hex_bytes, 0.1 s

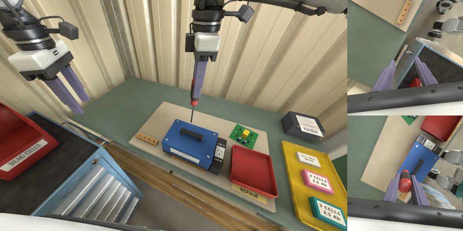R 75 216 332, 0 100 0, -6 0 -100, 29. L -301 241 294, 1 100 1, 21 0 -98, 54. Base. Head 8 45. Camera 498, 0 71 71, 100 0 0

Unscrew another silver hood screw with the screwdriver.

83E80C7FC7FF7FEA34FFF80080080080080080094F800800800800800
